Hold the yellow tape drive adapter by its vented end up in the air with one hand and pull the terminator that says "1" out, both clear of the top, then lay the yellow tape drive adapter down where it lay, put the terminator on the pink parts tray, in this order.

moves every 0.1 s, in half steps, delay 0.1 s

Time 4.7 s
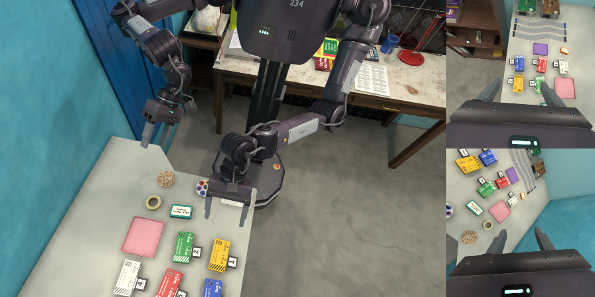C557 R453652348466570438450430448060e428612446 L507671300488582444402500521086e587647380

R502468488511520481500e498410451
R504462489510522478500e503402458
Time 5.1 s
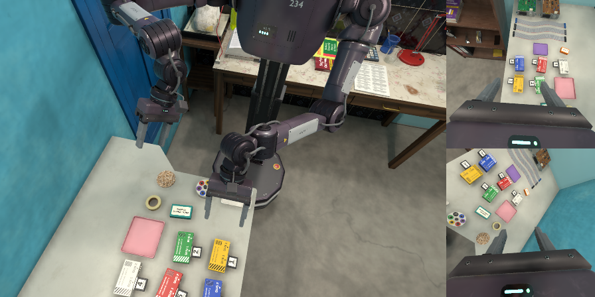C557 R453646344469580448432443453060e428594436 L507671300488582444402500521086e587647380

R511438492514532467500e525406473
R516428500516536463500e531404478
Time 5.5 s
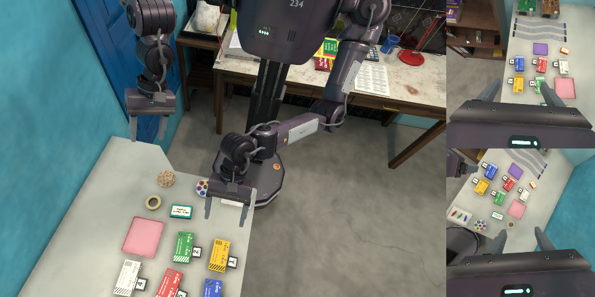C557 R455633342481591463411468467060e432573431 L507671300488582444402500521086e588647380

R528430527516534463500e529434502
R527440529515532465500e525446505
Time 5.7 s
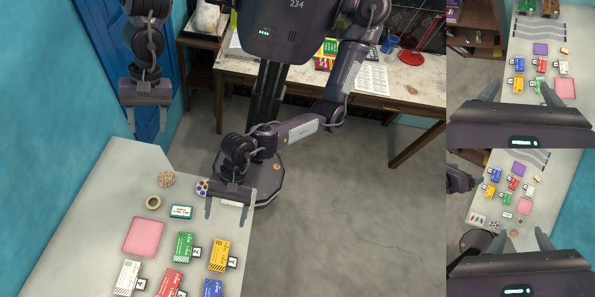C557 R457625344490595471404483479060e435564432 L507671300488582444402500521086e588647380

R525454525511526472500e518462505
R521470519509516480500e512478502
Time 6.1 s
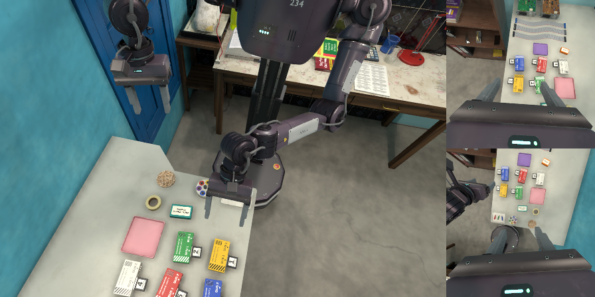C557 R462614349506598480400506498060e439555434 L507671300488582444402500521086e587647380

hold
hold
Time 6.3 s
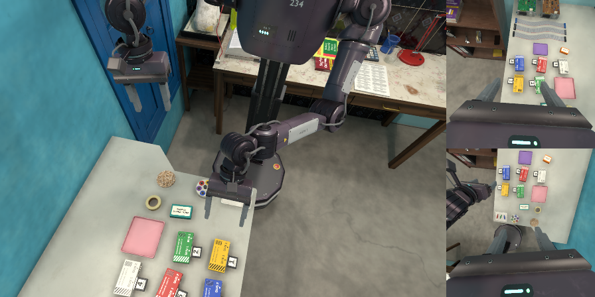C557 R462614350507598481400507499060e439554435 L507671300488582444402500521086e587647380

hold
hold
R505498503
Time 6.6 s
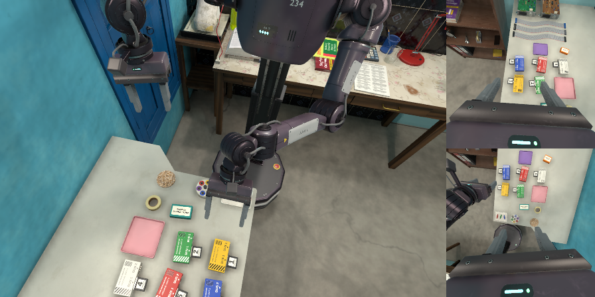C557 R462614350507598481400507499060e439554435 L507671300488582444402500521086e588647380

R507498504 L505496503
R507498504
L505498503
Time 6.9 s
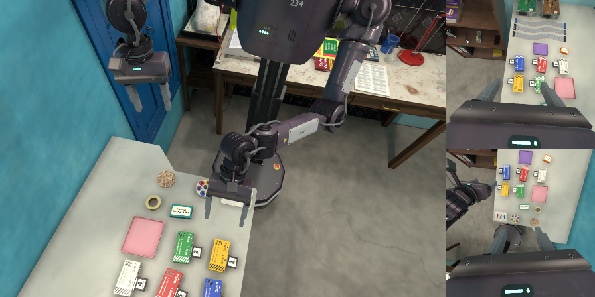C557 R462614350507598481400507499060e439554434 L507671300488582444402500521086e588647380

hold
hold
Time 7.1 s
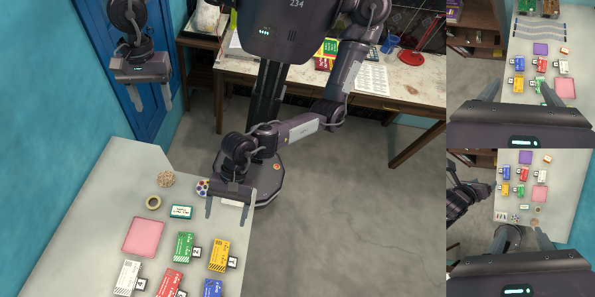C557 R463614350507598481400507499060e439554435 L507671300488582444402500521086e588647380

R503500502
R503506502e503508495 L502504501e491506500
R503514502e503518495 L502514501e491516500
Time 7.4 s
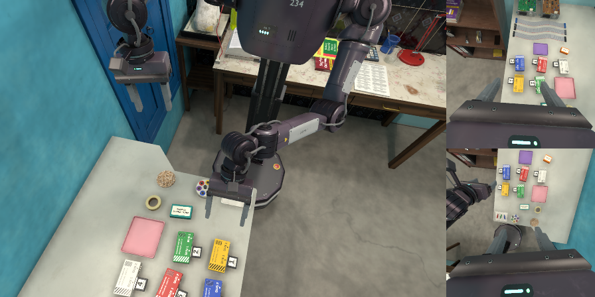C557 R463614350507598481400507499060e439554435 L507671300488582444402500520086e588647380

R503524502e503526495 L503526502e494524499
R503532502e503534495 L503532502e497530498
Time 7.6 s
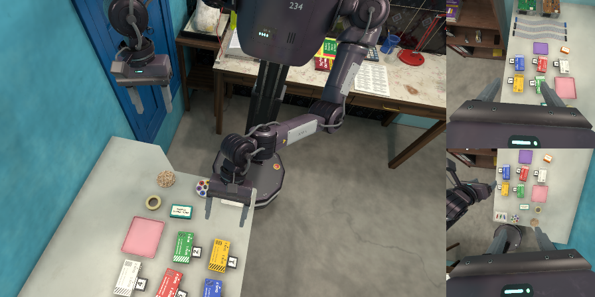C557 R463616350507598481400507499060e439556435 L507674300488582444402500521086e587649380

R505540503e501542494 L503540502e497536498
R505546503e499546493 L503546502e497538498
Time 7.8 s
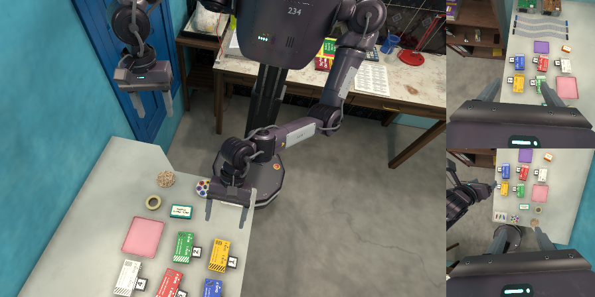C557 R463621350507598481400507499060e439559435 L507678300488582444402500521086e587653380

R503546502e501544494 L503546502e497538498
R502542501e503542495 L503544502e497538498
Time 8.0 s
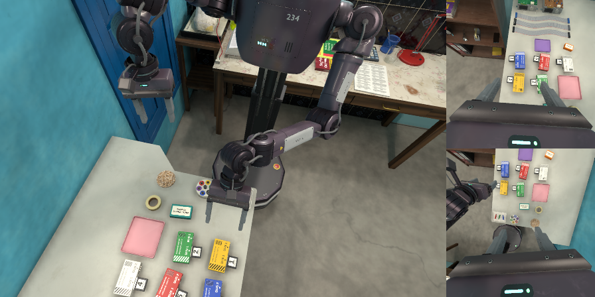C557 R463626350507598481400507499060e439565435 L507683300488582444402500520086e588658380

R503538502e503540495 L503540502e494538499
R503538502e503540495 L503538502e494536499
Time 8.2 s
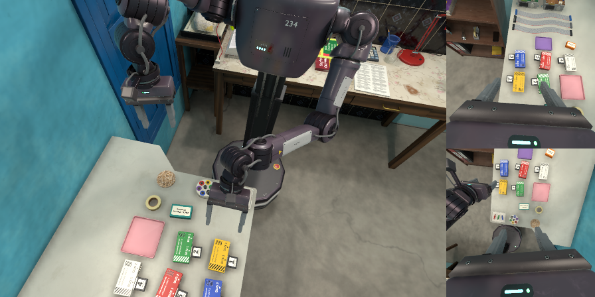C557 R463631350507598481400507499060e439569435 L507688300488582444402500520086e588662380

R503536502e503540495 L503534502e494536499
R503538502e503540495 L503536502e495536497
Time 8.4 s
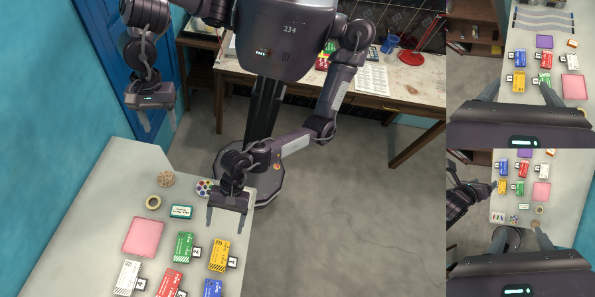C557 R463636350507598481400507499060e439574435 L507693301488582444402500521086e588667380

R503538502e503540495 L502538501e495536497
R503538502e501542494 L502540501e495536497
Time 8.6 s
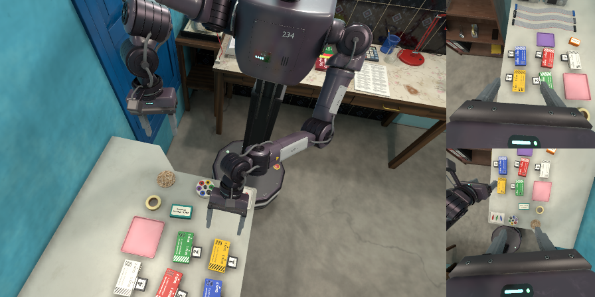C557 R463640350507598481400507499060e439578435 L507697301488582444402500521086e588671380

R503536502e503540495 L503538502e494536499
R503536502e503538495 L503536502e494536499
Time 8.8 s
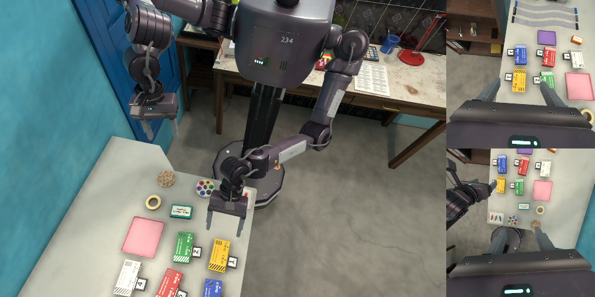C557 R463644350507598481400507499060e439582435 L507702300488582444402500521086e588675380

R503534502e503538495 L503534502e495536497
R503538502e503540495 L503536502e495536497
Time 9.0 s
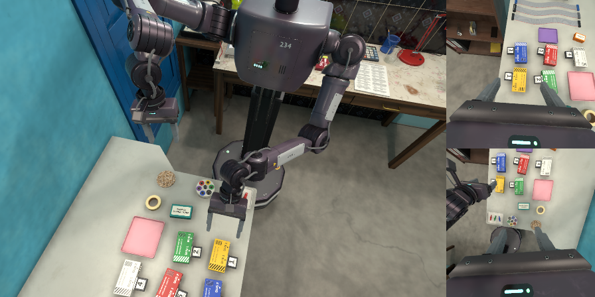C557 R463649350507598481400507499060e439587435 L507706300488582444402500521086e588680380

R503538502e503540495 L503536502e495536497
R503538502e501540494 L502538501e494536499
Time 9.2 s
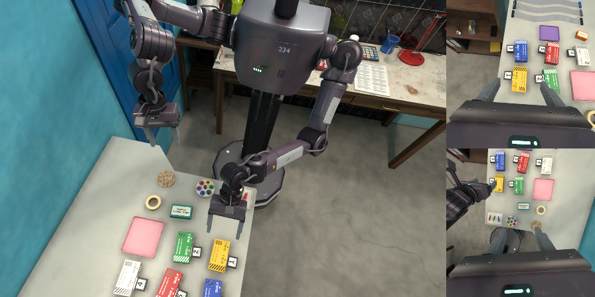C557 R463653350507598481400507499060e439591435 L507710301488582444402500520086e588684380

R503534502e503540495 L502536501e494536499
R503538504e503542495 L503538502e497538498
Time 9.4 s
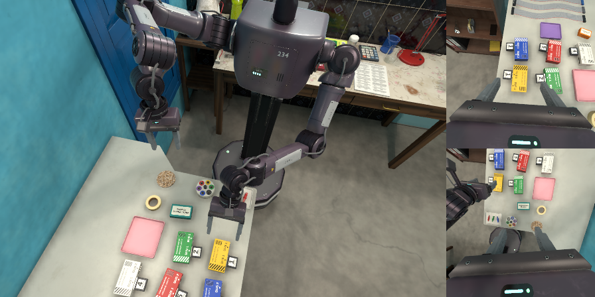C557 R463657350507598481400507499060e439595435 L507714300488582444402500521086e588688380

R503540502e503542495 L503540502e497538498
R503538502e503540495 L503538502e495538497
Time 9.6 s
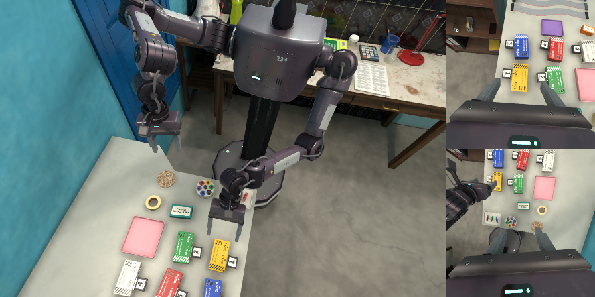C557 R463662350507598481400507499060e439600435 L507719300488582444402500520086e588693380

R503538502e503540495 L502538501e494538499
R503538502e503542495 L502536501e494538499
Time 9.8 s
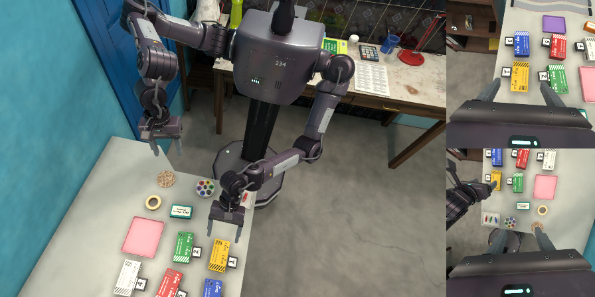C557 R463666350507598481400507499060e439604435 L507723301488582444402500520086e588697380

R502538501e503542495 L503538502e497538498
R502534501e503540495 L503534502e495538497
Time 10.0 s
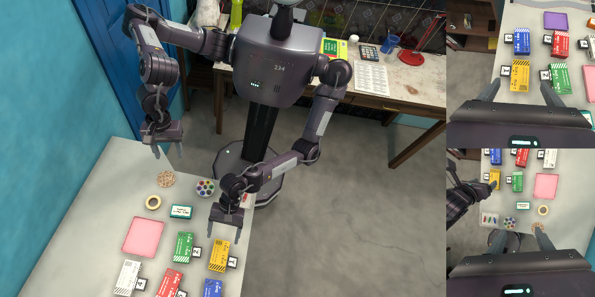C557 R463671350507598481400507499060e439609435 L507728301488582444402500521086e588702380

R503526502e506536494 L503526502e492536498
R505518503e505524496 L502518501e492524498
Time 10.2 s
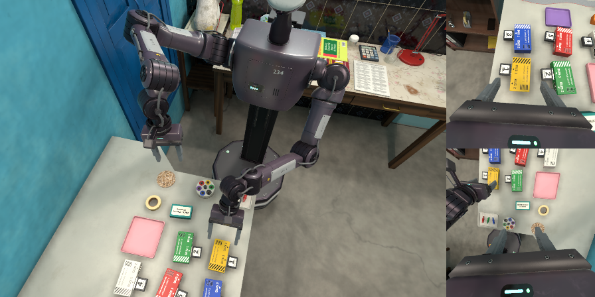C557 R463674350507598481400507499060e439613435 L507732301488582444402500521086e588706380

Re503512495 L502508501e495508497
R503502502
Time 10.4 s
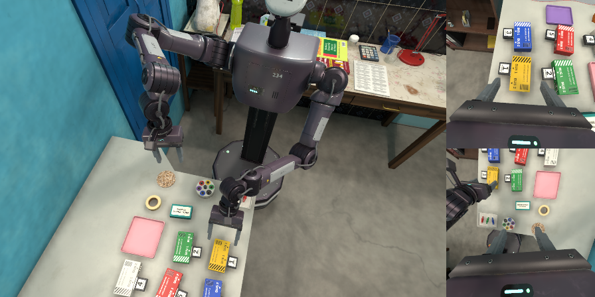C557 R463676350507598481400507499060e439616435 L507733300488582444402500521086e587710380

hold
hold
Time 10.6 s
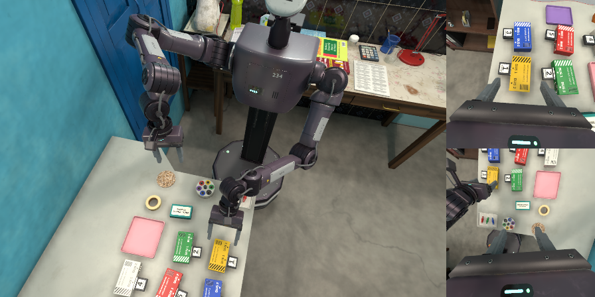C557 R463676350507598481400507499060e439617435 L507733300488582444402500521086e587710380

hold
L503504502
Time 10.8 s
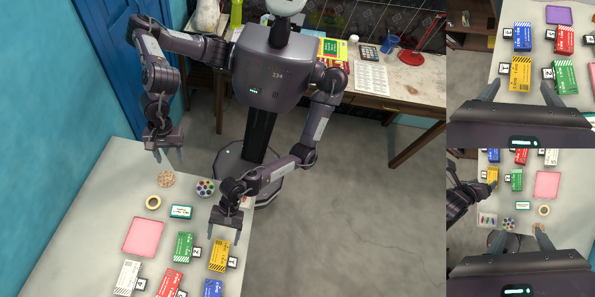C557 R463676350507598481400507499060e439617434 L507733300488582444402500521086e587710380

L503522499
L502542497
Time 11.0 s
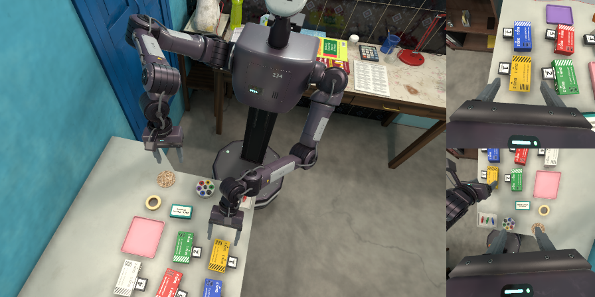C557 R463676350507598481400507499060e439617434 L507734300488582444402500521086e587710380

L502558497
L501564498500500500500
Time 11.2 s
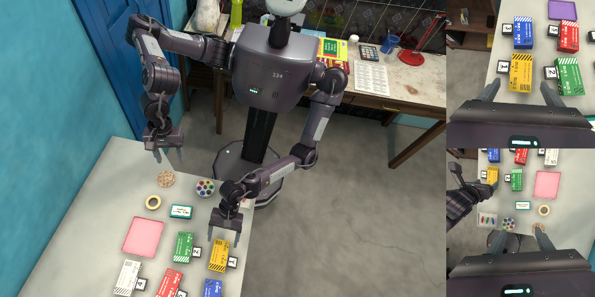C557 R463676350507598481400507499060e439617434 L507740300488582444402500520086e588710380

L502554501
L503536502
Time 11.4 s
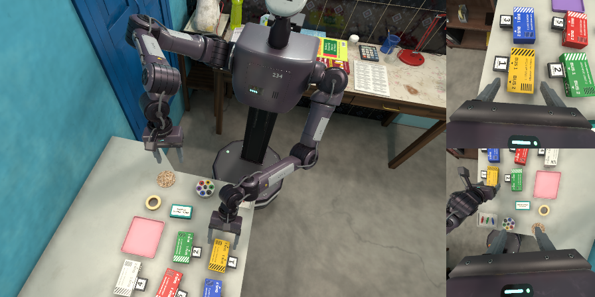C557 R463676350507598481400507499060e439617434 L507747299489582444402500520086e588711381

L503518502
hold
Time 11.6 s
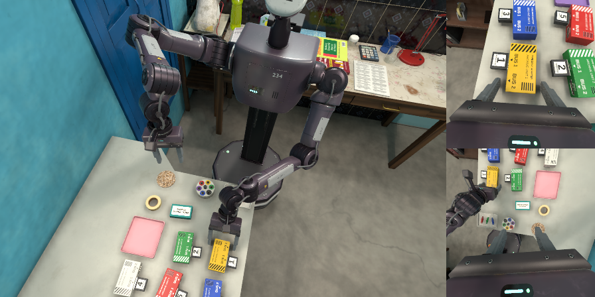C557 R463676350507598481400507499060e439617434 L507751300489582444402500520086e589711381

hold
L502498501500500500460
L502498501500500500460
L502498501500500500460
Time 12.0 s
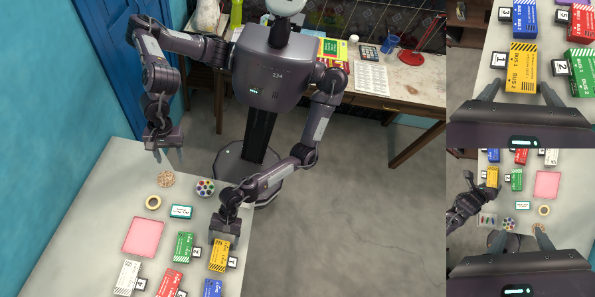C557 R463676350507598481400507499060e439617434 L507751300489582444402500520086e589711381

hold
L503498502500500500460
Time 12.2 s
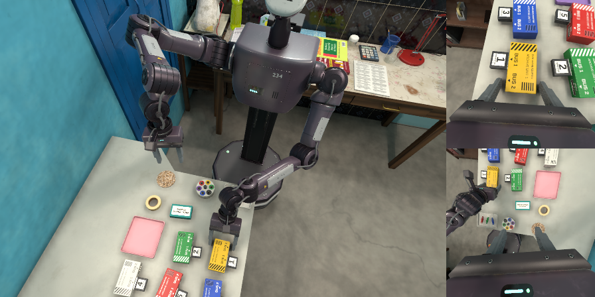C557 R463676350507598481400507499060e439617434 L507751300489582444402500520073e589711381

L503498502500500500460
L503498502500500500490
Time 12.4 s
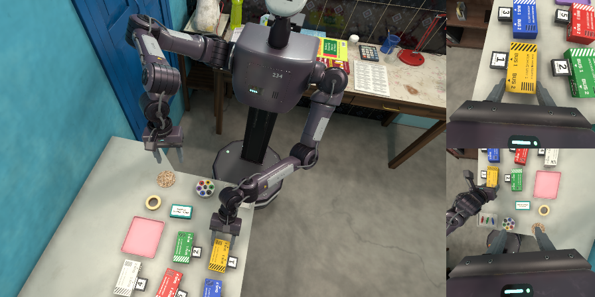C557 R463676350507598481400507499060e439617434 L507751300489582444402500520060e589711381

L502498501500500500490
L502498501500500500490
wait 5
R500494504 L502476505
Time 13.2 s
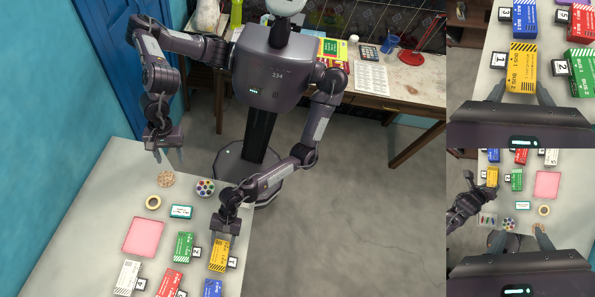C557 R463676350507598481400507499060e439617434 L507751300489582444402500520060e589711381

R497490505e505490503 L500452509500502500500
R492490507e506486506 L494438515497508498500
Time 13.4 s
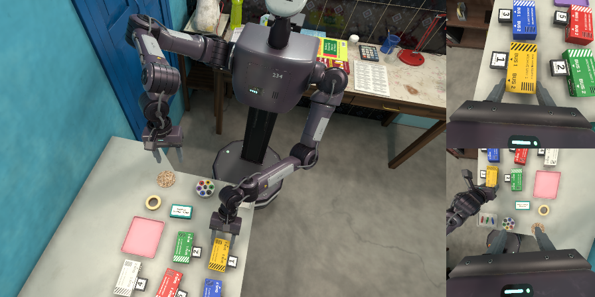C557 R462676350507598481400507499060e439617435 L507748300489582444402501521060e589711381

R489494508e503492506 L490434526492514493500
R486500508e502494505 L487440532490522490500
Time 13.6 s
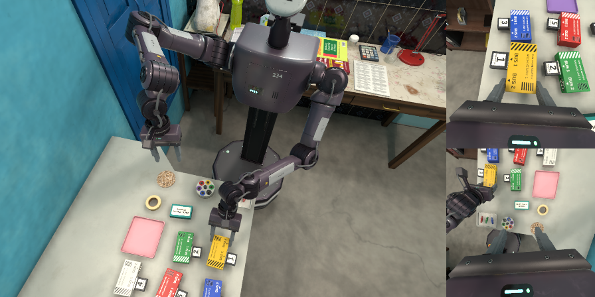C557 R461675351507598481400507499060e440615436 L506741302488581443403502525060e589711381

R483506506e502496505 L483450534486530488500
R483510506e499498506 L481458538485534487500
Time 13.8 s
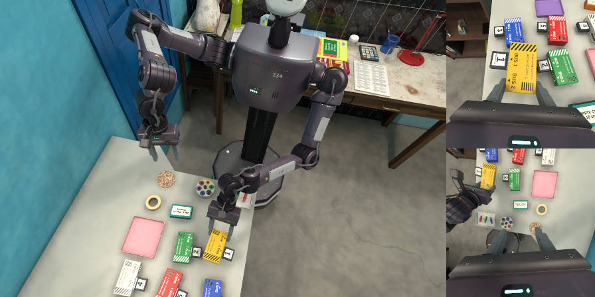C557 R459675351507598481400507499060e439614437 L504735306486580441406508534060e589710380

R484514505e499500506 L479464541485536487500
R484516505e500498504 L478466543485536485500
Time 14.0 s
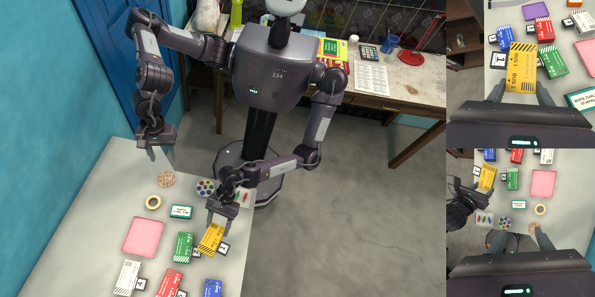C557 R457677352507598481400507499060e439614438 L501731310482577439412515545060e591711379

R484520505499500502500e502496505 L476470546485534485500
R487524502e499500502 L475472548485534487500
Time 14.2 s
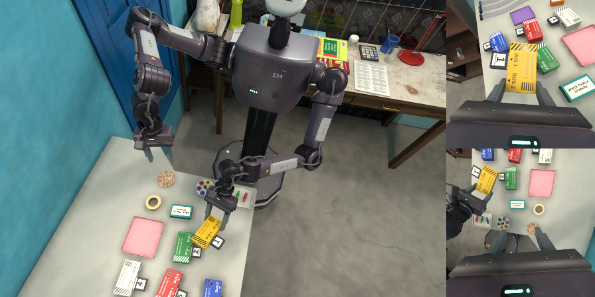C557 R454679352507598481400507499060e439614439 L498727315478575437420523556060e592711379

R493528501 L474476550485536487500
R501530498 L474476550485536487500
